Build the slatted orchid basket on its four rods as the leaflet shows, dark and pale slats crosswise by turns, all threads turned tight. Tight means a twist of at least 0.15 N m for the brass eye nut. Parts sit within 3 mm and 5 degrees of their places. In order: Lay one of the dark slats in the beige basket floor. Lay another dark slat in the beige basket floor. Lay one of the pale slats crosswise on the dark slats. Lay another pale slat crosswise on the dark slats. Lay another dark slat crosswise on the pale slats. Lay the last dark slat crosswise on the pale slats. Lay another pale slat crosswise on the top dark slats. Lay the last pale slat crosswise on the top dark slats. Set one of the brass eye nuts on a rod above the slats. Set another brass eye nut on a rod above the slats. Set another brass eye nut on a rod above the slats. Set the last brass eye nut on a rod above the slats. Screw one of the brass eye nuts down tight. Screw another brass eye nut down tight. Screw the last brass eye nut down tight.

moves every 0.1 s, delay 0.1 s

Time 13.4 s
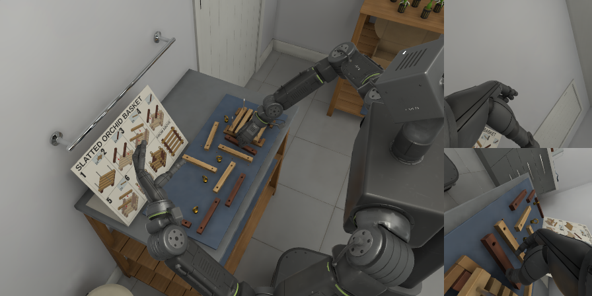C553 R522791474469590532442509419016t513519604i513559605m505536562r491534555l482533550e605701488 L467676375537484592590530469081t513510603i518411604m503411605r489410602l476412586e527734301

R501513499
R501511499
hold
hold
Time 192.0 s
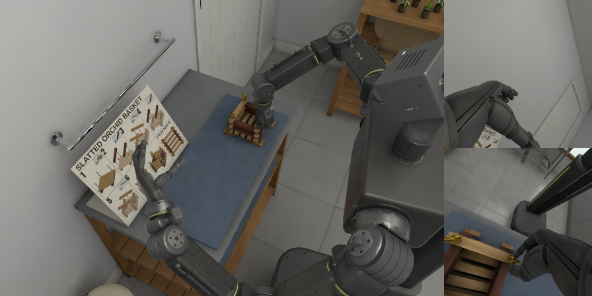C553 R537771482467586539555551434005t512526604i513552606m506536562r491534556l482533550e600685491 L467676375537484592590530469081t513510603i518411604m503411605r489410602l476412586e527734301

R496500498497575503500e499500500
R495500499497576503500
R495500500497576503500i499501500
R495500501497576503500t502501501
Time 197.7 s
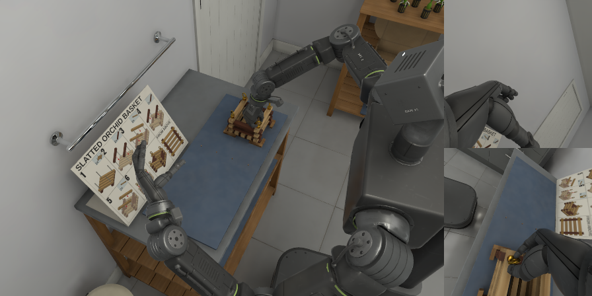C553 R536771482537589528424546455006t513526605i513553606m506536562r491534556l482533550e602687492 L467676375537484592590530469081t513510603i518411604m503411605r489410602l476412586e527734301

R501499504498569503500i500498500e504500500
R501499504498569503500t500501500e503499500
R502499504497569503500e503499500
R504499504497569503500i500498499e503501500
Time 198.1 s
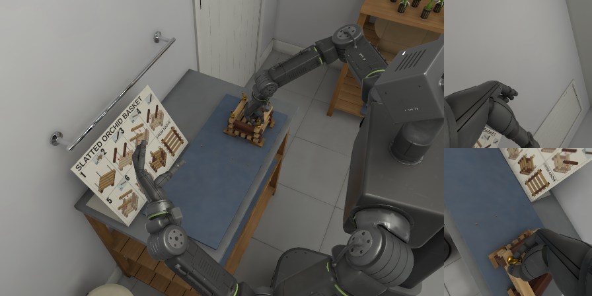C553 R536771483542590492413543522006t512526605i513553606m506536562r491534556l482533550e605687492 L467676375537484592590530469081t513510603i518411604m503411605r489410602l476412586e527733301

R505499504498568503500i500498499
R505499503498562502500
R504499501499552502500i500498499
R503499500499534501500
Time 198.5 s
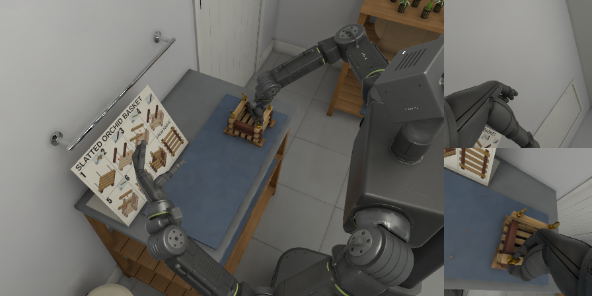C553 R537771483518590461458543580006t512526605i513552605m506536562r491534556l482533550e607687492 L467676375537484592590530469081t513510603i518411604m503411605r489410602l476412586e527733301

hold
R501499499500507500500t501502500
R501499499500502500500
hold
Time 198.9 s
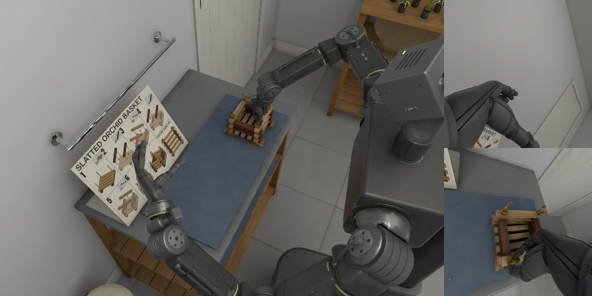C553 R537771483508590458476543587006t512526605i513552605m506536562r491534556l482533550e607687492 L467676375537484592590530469081t513510603i518411604m503411605r489410602l476412586e527733301

hold
R500489499500494500500t502502499i500499500
R499480498501485500500
R498477497501465499500
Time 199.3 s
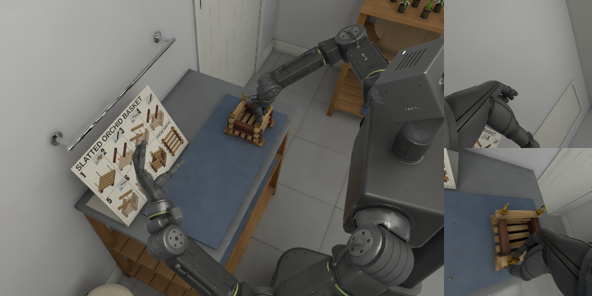C553 R537770483510590458474543586005t513527604i513552605m506536562r491534556l482533550e608686492 L467676376537484592590530469081t513510603i518411604m503411605r489410602l476412586e527733301

R498482496502446498500t501500500
R497489496503432497500t499499500i500501500e495496500
R497494495503426497500e492497500
R498498495503423498500e491497500
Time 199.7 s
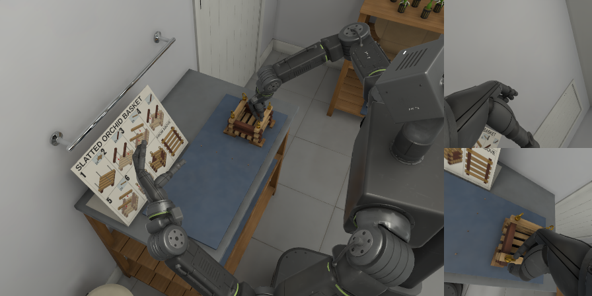C553 R536764483533591473430543557004t514527604i513551605m506536562r491534556l482533550e608685492 L467676375537484592590530469081t513510603i518411604m503411605r489410602l476412586e527733301

R500499494503423498500
R501499494503423498500
R502499494503423498500
R503500494503423497500
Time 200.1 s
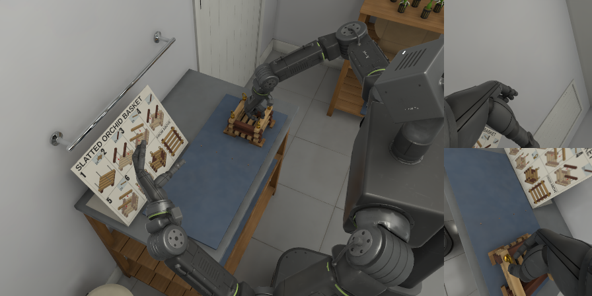C553 R536764482543590507410544494005t513527604i513552605m506536562r491534556l482533550e606684492 L467676375537484592590530469081t513510603i518411604m503411605r489410602l476412586e527734301

R504500495503423497500
R505500496503423497500e490500499
R505499497503424497500e493497500
R505499498503424497500e494496500
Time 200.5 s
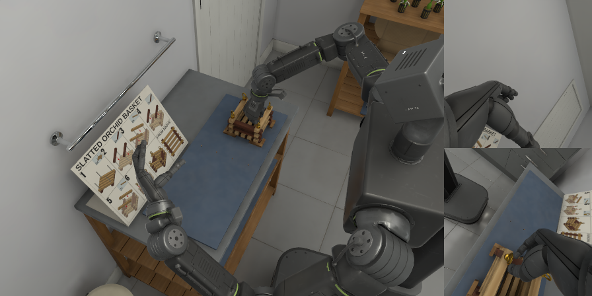C553 R537764482519587545457548424005t513527604i513552605m506536562r491534556l482533550e603685492 L467676375537484592590530469081t513510603i518411604m503411605r489410602l476412586e527733301

R506499499503423497500
R506499500503423497500
R505500501502426497500
R504502501502438497500
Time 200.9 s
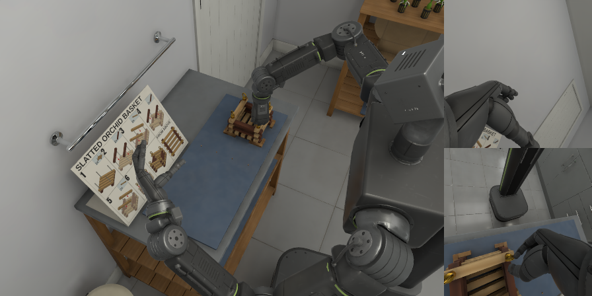C553 R537764482483586548523551417005t513527604i513552605m506536562r491534556l482533550e603684492 L467676375537484592590530469081t513510603i518411604m503411605r489410602l476412586e527734301

R503505501502454498500
R502513500501473499500
R501520499501491500500
R500518498500520501500e489505498
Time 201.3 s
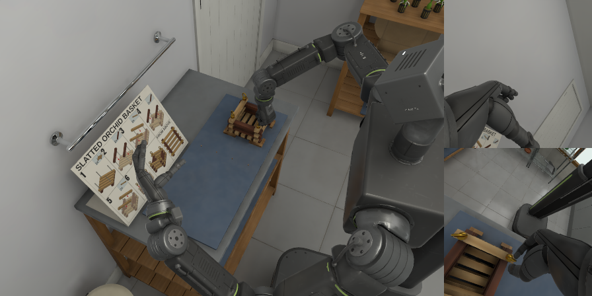C553 R537766482460586532567551446005t513527604i513552605m506536562r491534556l482533550e603685492 L467676375537484592590530469081t513510603i518411604m503411605r489410602l476412586e527734301

R498512497499546502500e492502499
R497505496497565502500
R496501497497573503500
R495499498497575503500t500499501
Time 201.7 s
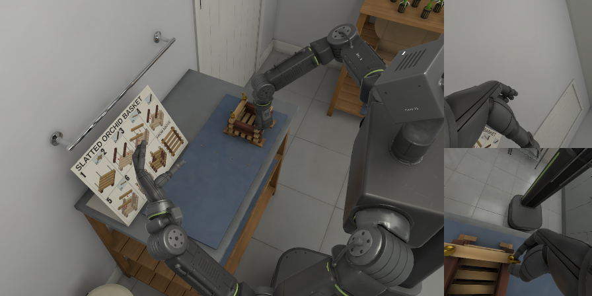C553 R537771482474586544541552425005t513527604i513552605m506536562r491534556l482533550e600686491 L467676375537484592590530469081t513510603i518411604m503411605r489410602l476412586e527734301

R495499499497575503500
R495499501497575503500e502500500
R496499502497575503500t501501500e502500500
R496499503497575503500t501502500i499500501e504499500
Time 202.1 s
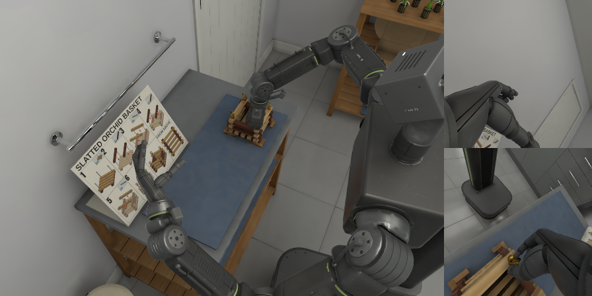C553 R537771482513587548468549419007t512525605i513552605m506536562r491534556l482533550e601687491 L467676375537484592590530469081t513510603i518411604m503411605r489410602l476412586e527734301

R497500503497575504500e507498501
R498499504497575504500
R500500505497576504500t501502499
R501499506497576503500
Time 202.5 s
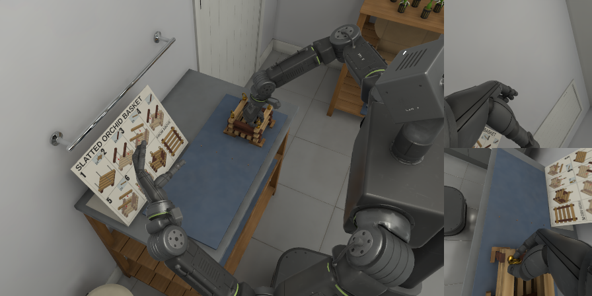C553 R536771482541589519416545471006t512526605i513553606m506536562r491534556l482533550e603687491 L467676375537484592590530469081t513510603i518411604m503411605r489410602l476412586e527734301

R502500506497574503500
R503500504498567502500i500500499
R503498503498555502500
R502489502498531500500
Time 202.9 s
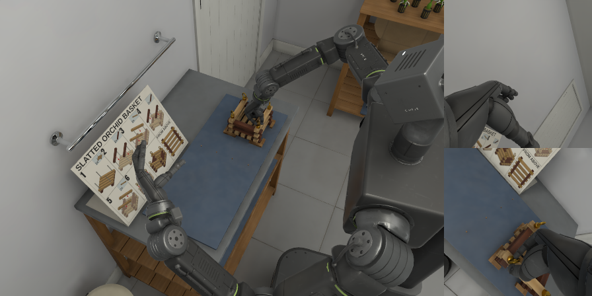C553 R536771483538590480421543543005t513527604i513553606m506536562r491534556l482533550e606687492 L467676375537484592590530469081t513510603i518411604m503411605r489410602l476412586e527734301

R500480500498505497500
R498477498498473494500t500499500i500498499e491493500
R497480495499449492500e486492500
R496487493500433491500i500499500
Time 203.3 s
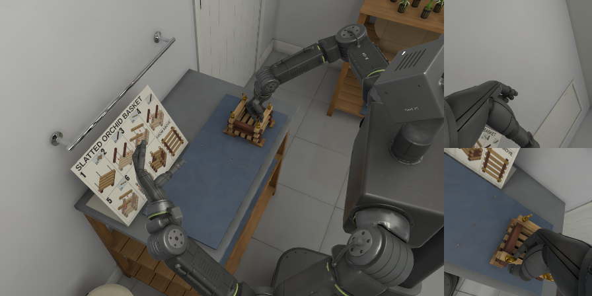C553 R536766483539588475427547550005t513527604i513552605m506536562r491534556l482533550e605685492 L467676376537484592590530469081t513510603i518411604m503411605r489410602l476412586e527733301

R497493492501427490500
R499496491503425490500
R501497491504425491500
R504497491506425491500
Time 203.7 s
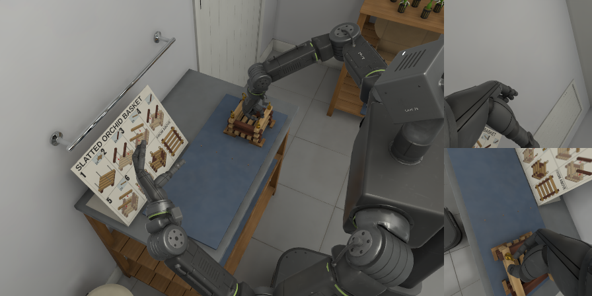C553 R536763482554584510417554492006t513526604i513552605m506536562r491534556l482533550e600685491 L467676376537484592590530469081t513510603i518411604m503411605r489410602l476412586e527734301

R506498492507425492500e488498498
R507498493509425493500e494497499
R508498494509425494500e502494501
R510499496510425495500
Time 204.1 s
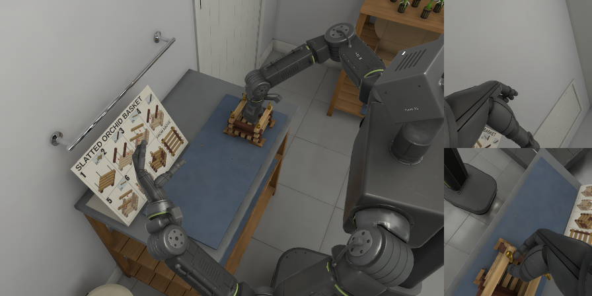C553 R537763481531577556455564437006t513526604i513552605m506536562r491534556l482533550e597685491 L467676375537484592590530469081t513510603i518411604m503411605r489410602l476412586e527734301

R511498498510425496500
R511498500510426498500
R511498502510426500500
R510498505509425501500
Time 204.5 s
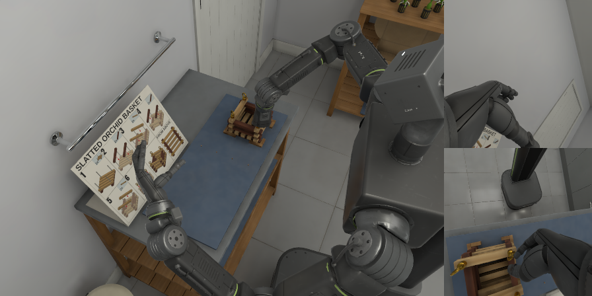C553 R538762481469568567525573437006t513526604i513552605m506536562r491534556l482533550e606684492 L467676375537484592590530469081t513510603i518411604m503411605r489410602l476412586e527734301

R509499506508427502500
R507500506507439504500
R505503505505455505500
R503512503503473504500
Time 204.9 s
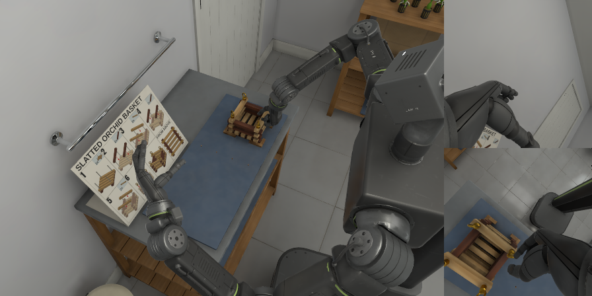C553 R539762482430563535557578473006t513526604i513552605m506536562r491534556l482533550e617683492 L467676375537484592590530469081t513510603i518411604m503411605r489410602l476412586e527734301

R502520501
R501519499
R501512499
hold
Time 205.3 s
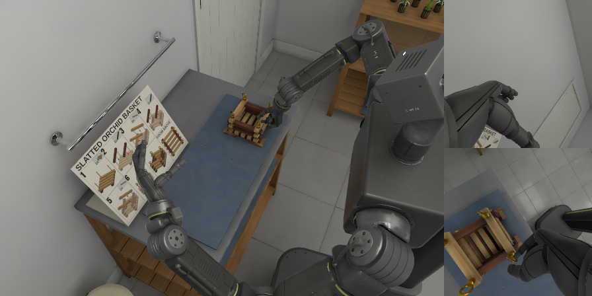C553 R539767482422559518558580489006t513526604i513552605m506536562r491534556l482533550e620684492 L467676375537484592590530469081t513510603i518411604m503411605r489410602l476412586e527734301

hold
hold
hold
hold
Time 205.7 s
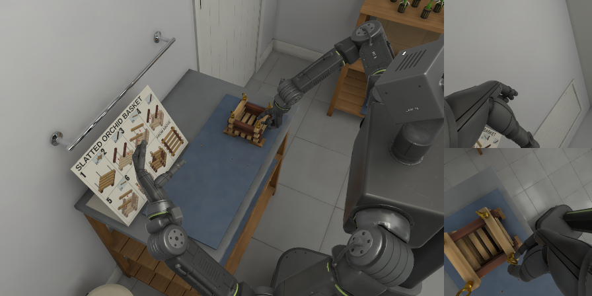C553 R540768482422559518558581489006t513526604i513552605m506536562r491534556l482533550e619684492 L467676375537484592590530469081t513510603i518411604m503411605r489410602l476412586e527734301

R497500500501496500500
R495501500501492499500
R491502501501492499500e488497502
R489503500e485499501
R488503500e485501501
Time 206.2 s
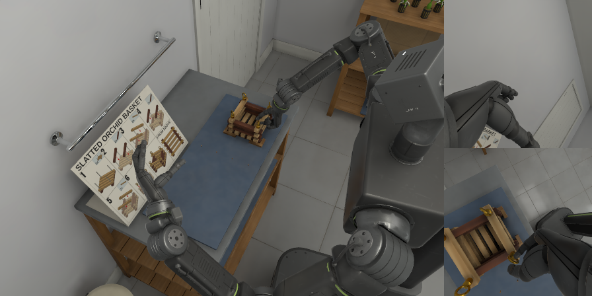C553 R538769483421560514560580493006t513526604i513552605m506536562r491534556l482533550e618684492 L467676375537484592590530469081t513510603i518411604m503411605r489410602l476412586e527734301

R488503500500501500500e485501501
R491502500500511501500
R495501500499522501500
R498500500499535502500
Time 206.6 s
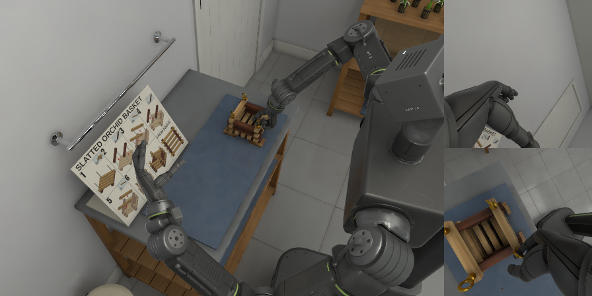C553 R534770483421560515559580492005t513526604i513552605m506536562r491534556l482533550e613684492 L467676375537484592590530469081t513510603i518411604m503411605r489410602l476412586e527734301

R500500501499544502500
R500500501499549502500i500502500
R501500501498551502500i500503501
R501500501498552502500
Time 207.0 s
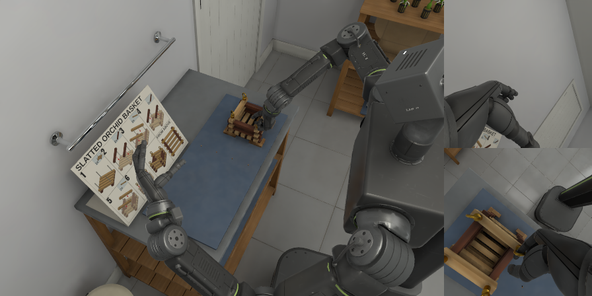C553 R534770484434559547549581467005t513526604i513550605m506536562r491534556l482533550e607686492 L467676375537484592590530469081t513510603i518411604m503411605r489410602l476412586e527734301

R502500501498552502500i499504501e474504497
R502500501498552502500
R502500501499552502500
R502500500499553502500i499505501
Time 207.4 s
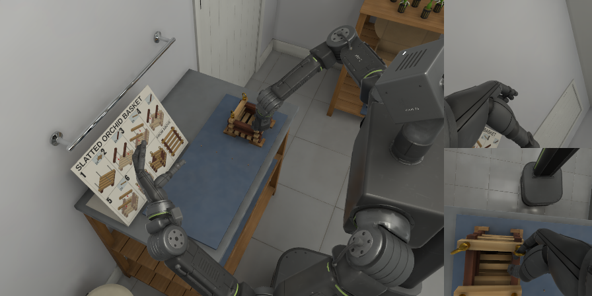C553 R535770486470559575520580444005t513526604i513550605m506536562r491534556l482533550e599688491 L467676375537484592590530469081t513510603i518411604m503411605r489410602l476412586e527734301

R503500500498553502500
R503500499498553502500i499505501
R503500499498552502500e480499495
R503500499498552502500i499505501e480491496
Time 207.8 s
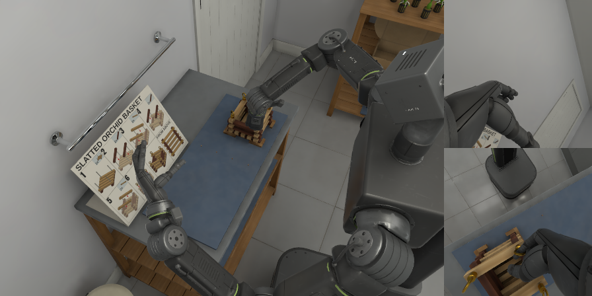C553 R537770486517561578482579442005t513526604i513551605m506536562r491534556l482533550e593690489 L467676375537484592590530469081t513510603i518411604m503411605r489410602l476412586e527734301

R502500499499552502500i499506501e481490496
R502500498499552502500e486489497
R502500498499552502500
R502500498498552503500i499507501
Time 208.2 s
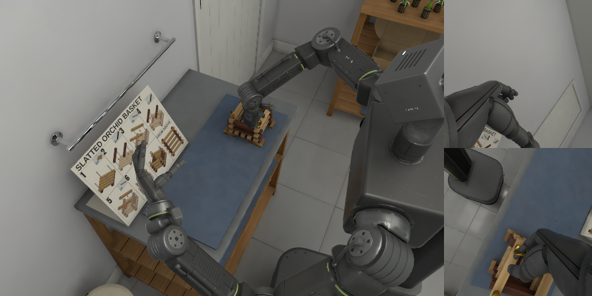C553 R539770485556563554451578461005t513526604i513551605m506536562r491534556l482533550e587687488 L467676375537484592590530469081t513510603i518411604m503411605r489410602l476412586e527734301

R502500498498553503500
R502500498498553502500e503501501
R501500498498553502500
R500500498498552502500i499507501
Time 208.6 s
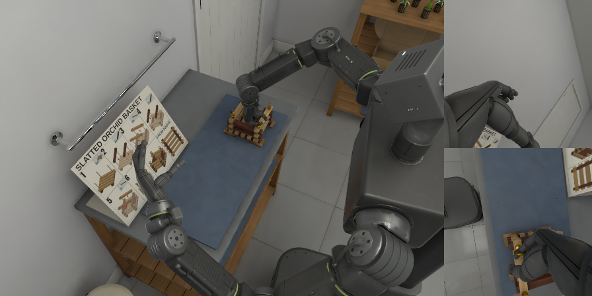C553 R540770483575565513435576495005t513526604i513551605m506536562r491534556l482533550e587687488 L467676375537484592590530469081t513510603i518411604m503411605r489410602l476412586e527734301

R500500498498552502500
R500501498498552502500i499508502
R500501498498553502500
R500501499498553502500e520498504
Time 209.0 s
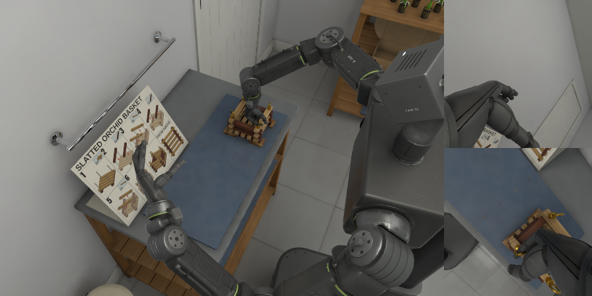C553 R540770481565567463443575535005t513526604i513552605m506536562r491534556l482533550e593688490 L467676375537484592590530469081t513510603i518411604m503411605r489410602l476412586e527734301

R500501499498553502500
R500500499498553503500
R500500499498552503500
R500500499498548502500i499508501
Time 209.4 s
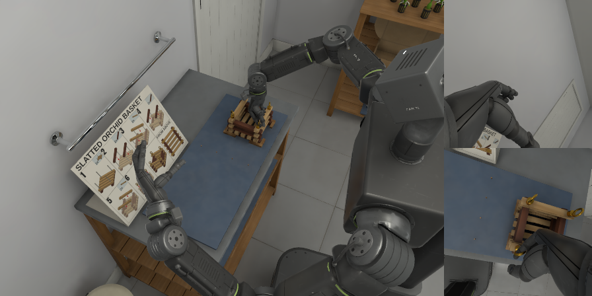C553 R539770479536567435467575558005t513526604i513552606m506536562r491534556l482533550e598687491 L467676375537484592590530469081t513510603i518411604m503411605r489410602l476412586e527733301

R500500499498541502500
R500500500499527501500
R501501500500513501500
R502501501500492500500i499507500
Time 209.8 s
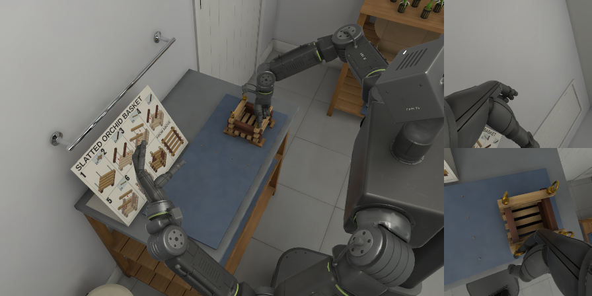C553 R537770479502566425494575566006t513526604i513553606m506536562r491534556l482533550e605686492 L467676375537484592590530469081t513510603i518411604m503411605r489410602l476412586e527733301

R502501501501474500500
R503501502501456499500e477501497
R503501502502445499500
R502501502502444498500
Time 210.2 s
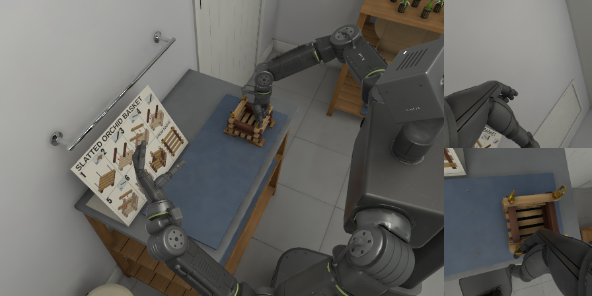C553 R538770479518566427481575564005t513526604i513552605m506536562r491534556l482533550e602687491 L467676375537484592590530469081t513510603i518411604m503411605r489410602l476412586e527733301

R502500502502451498500
R501500502501467499500
R501500501500481500500
hold
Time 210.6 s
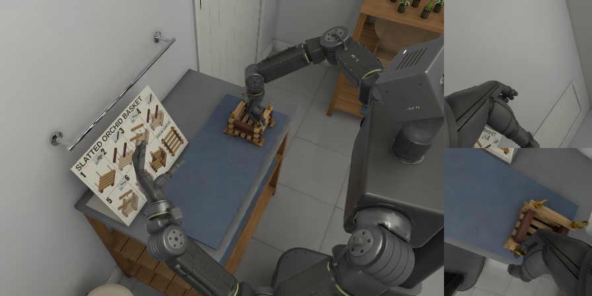C553 R539770480556567451450574545006t513526604i513553605m506536562r491534556l482533550e594688490 L467676375537484592590530469081t513510603i518411604m503411605r489410602l476412586e527733301

hold
hold
R501500500500499500500i499506502
hold
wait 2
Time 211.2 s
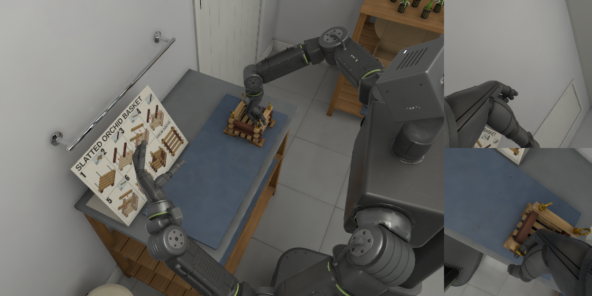C553 R540770480558567454448574542006t513526604i513554606m506536562r491534556l482533550e593688490 L467676375537484592590530469081t513510603i518411604m503411605r489410602l476412586e527733301

R500500501
R499499502
R497498503i499505500
R494497504i499505500
R492495505i499504500
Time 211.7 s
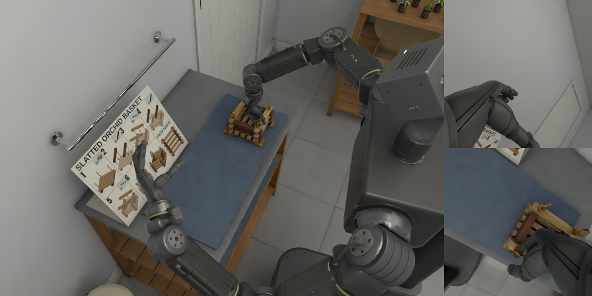C553 R539770481558567454448574542006t513526604i513554606m506536562r491534556l482533550e593688490 L467676375537484592590530469081t513510603i518411604m503411605r489410602l476412586e527733301

R490494506
R490494506
R493496504i500502500
R497497502i501497499
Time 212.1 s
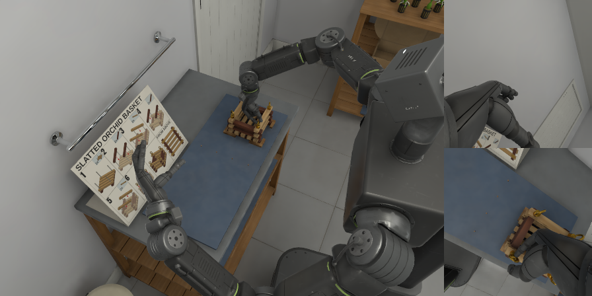C553 R535768483559567454448575542008t513526604i512557606m506536562r491534556l482533550e591688489 L467676375537484592590530469081t513510603i518411604m503411605r489410602l476412586e527733301

Ri501496499
hold
Ri500498500
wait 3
R501496499
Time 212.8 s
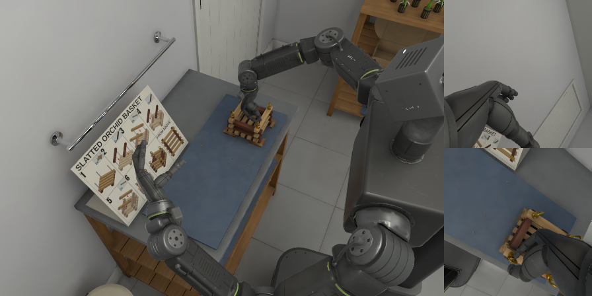C553 R535768484559567454448574542006t513526604i513553605m506536562r491534556l482533550e590688489 L467676375537484592590530469081t513510603i518411604m503411605r489410602l476412586e527733301

R501492499
R500484499e500491502
R499477501501497500500e500486502
R496478510503489502500e495484500
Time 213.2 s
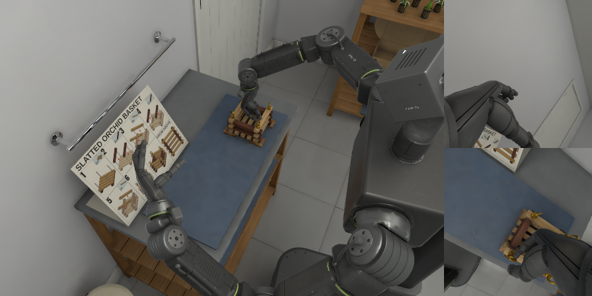C553 R535764484559567455447574542006t513526604i513553605m506536562r491534556l482533550e590685489 L467676376537484592590530469081t513510603i518411604m503411605r489410602l476412586e527734301

R493483519506479504500e493488499
R491491527508471506500e490493498
R490496530509467508500e495496498
R490497532508466509500
